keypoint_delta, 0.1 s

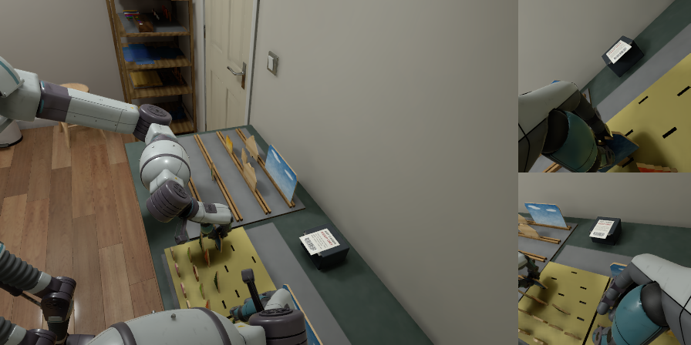R 30 652 344, -56 76 33, 77 34 53, 19, tips 21 38 153, 30 78 154, 6 78 154. L -60 779 653, 2 98 21, -90 11 -42, 0, tips 21 -48 153, 29 -68 155, 5 -69 154. Base. Camera 881, 6 62 78, 100 -9 0

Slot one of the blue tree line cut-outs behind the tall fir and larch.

R500500500503502502496499498t500500501i500500500m500500501 L499506499502500500502500500t502484494i500511496m500505498 B500500500
